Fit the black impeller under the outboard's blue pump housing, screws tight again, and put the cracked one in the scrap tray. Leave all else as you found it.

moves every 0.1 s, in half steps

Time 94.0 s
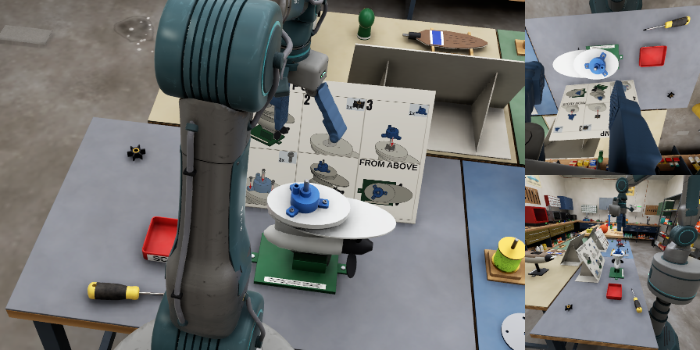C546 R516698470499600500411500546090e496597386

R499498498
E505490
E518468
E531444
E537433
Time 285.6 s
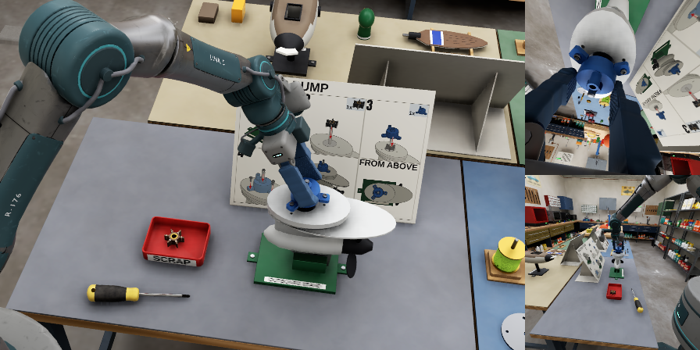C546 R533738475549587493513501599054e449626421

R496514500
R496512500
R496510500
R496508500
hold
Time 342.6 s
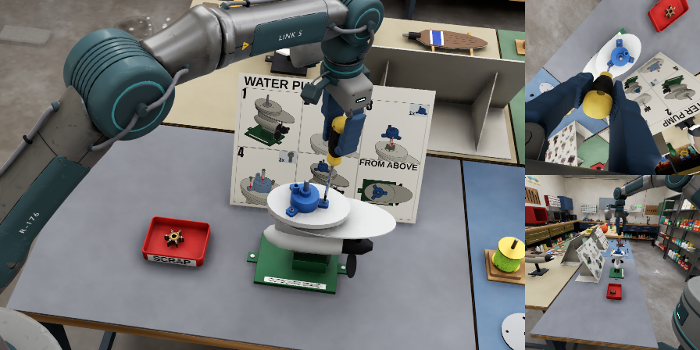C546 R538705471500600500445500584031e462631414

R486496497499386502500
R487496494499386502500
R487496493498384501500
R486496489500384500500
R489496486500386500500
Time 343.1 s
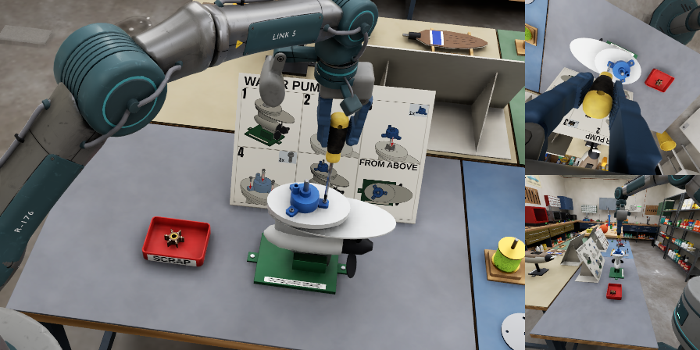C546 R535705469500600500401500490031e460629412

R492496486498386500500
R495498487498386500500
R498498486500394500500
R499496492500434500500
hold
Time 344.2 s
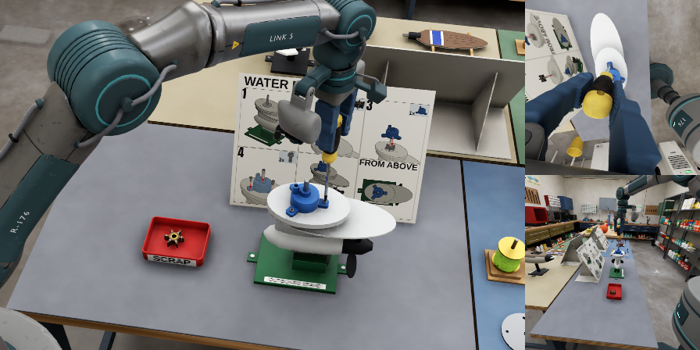C546 R535705466500600500441500419031e459626411

R496510501
R497512502500526500500
R495506506502572499500
R496504511502604499500
R501504511502614501500
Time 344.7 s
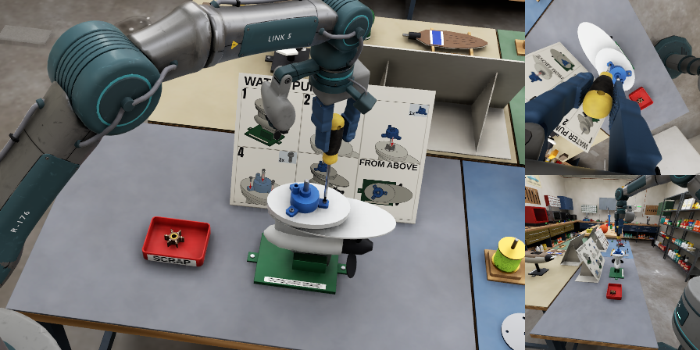C546 R534706468501600499407500463031e459627412

R505504512502616501500
R504504509502616499500
R508504506502616498500
R509504505502616498500
R512504502502616499500
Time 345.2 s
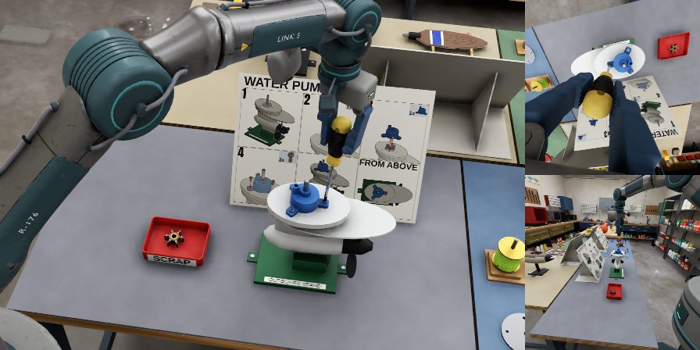C546 R537706471499600499425500566031e462631414

R510506500500614497500
R511506497500614497500
R508504491502616497500
R506506487501616496500
R507506487500616498500
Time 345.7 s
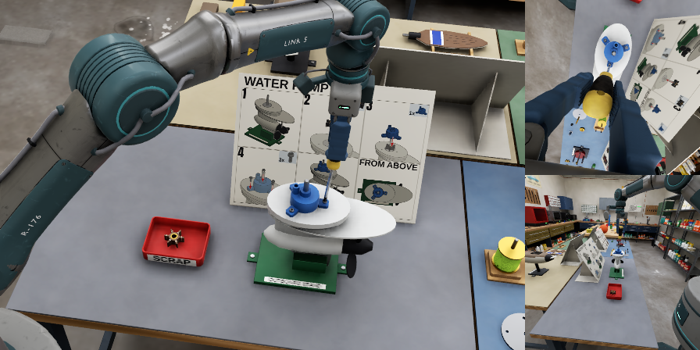C546 R540706469500600501523499597031e464633414

R506506485500616500500
R501506485499616498500
R497506483499616498500
R493506484499616499500
R493506486497616501500
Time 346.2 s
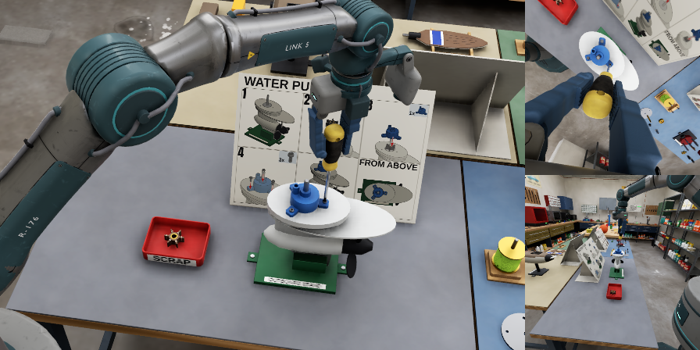C546 R541706466500600501597500525031e463631411

R488506487498616499500
R485506490498616500500
R485506491498616500500
R486500496498590501500
R493490499498544501500
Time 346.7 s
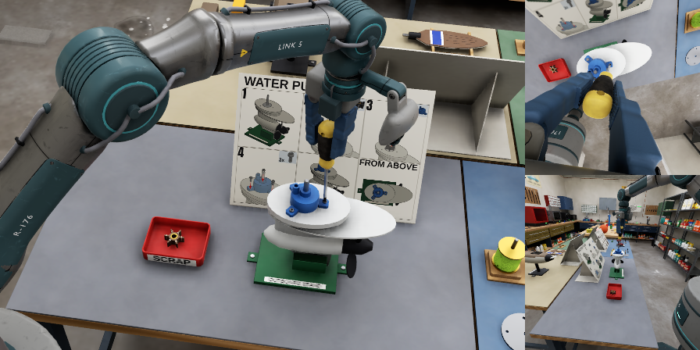C546 R538706464501600500577500436031e461628410

R500484500498486501500
R504486502500428500500
R505494504500396500500
R505496506500388500500
R504496509500386500500
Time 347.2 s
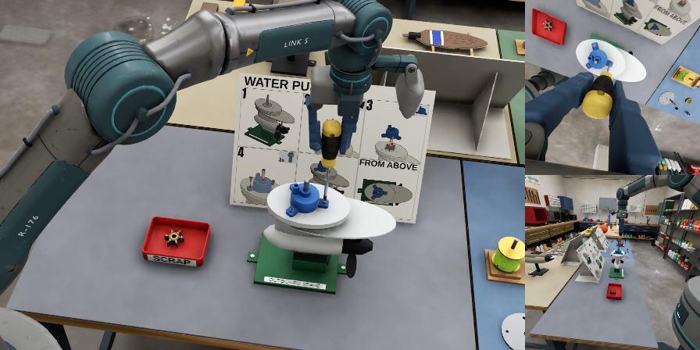C546 R541705466500600500600500508031e463631411

R500496512500386500500
R496496511500386500500
R493496510500386500500
R493496510500386500500
R493498507501386501500
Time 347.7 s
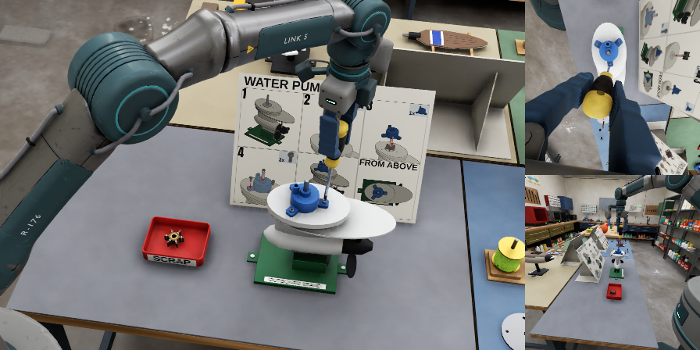C546 R540705469500600500539500592031e463632413

R491498509499386503500
R486496508498386501500
R484496505500386500500
R482494499500386500500
R484496496499386502500
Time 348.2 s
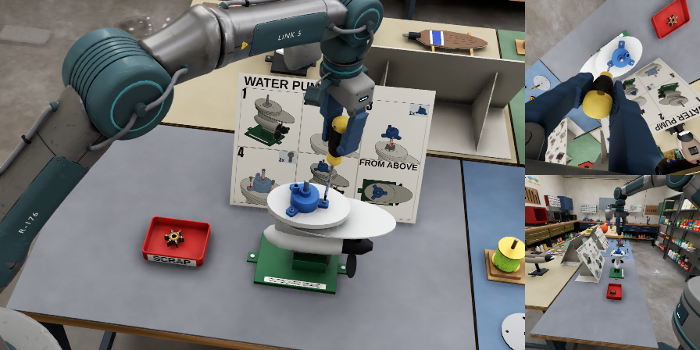C546 R537705470500600500436500577031e462631413

R486498496499386502500
R486498494499386501500
R486496490500386500500
R489494487500386500500
R491496489498386500500
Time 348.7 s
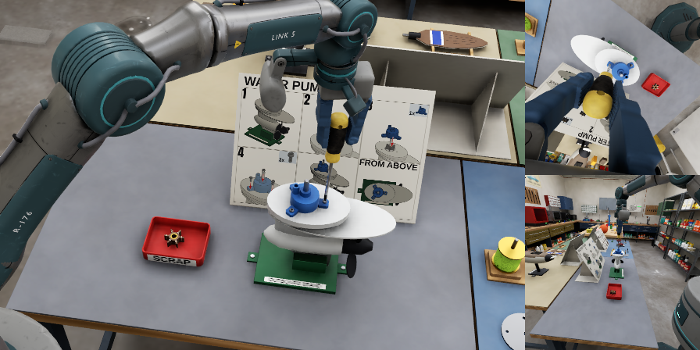C546 R535705468500600500402500480031e460628412

R493498489498386500500
R495498488498384499500
R499496486500410500500
R498496493500458500500
hold
